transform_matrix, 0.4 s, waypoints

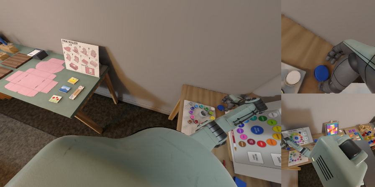R 760 -357 44, 0 0 -100, 100 4 0, 66, tips 19 13 148, 31 99 150, 8 99 150, -13 48 80. Base. Camera 92 36 765, 49 29 -82, 51 -86 0
matrix: -0.036 0.999 0.000 0.760 0.999 0.036 -0.005 -0.357 -0.005 0.000 -1.000 0.044; gripper: 0.066; thumb: 0.019 0.013 0.148; index: 0.031 0.099 0.150; middle: 0.008 0.099 0.150; ring: -0.013 0.048 0.080
base: 0.000 0.000 0.000

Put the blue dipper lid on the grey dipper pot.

matrix: -0.036 0.999 0.000 0.761 0.999 0.036 -0.005 -0.356 -0.005 0.000 -1.000 0.038; gripper: 0.065; thumb: 0.019 0.015 0.148; index: 0.031 0.097 0.150; middle: 0.008 0.097 0.150
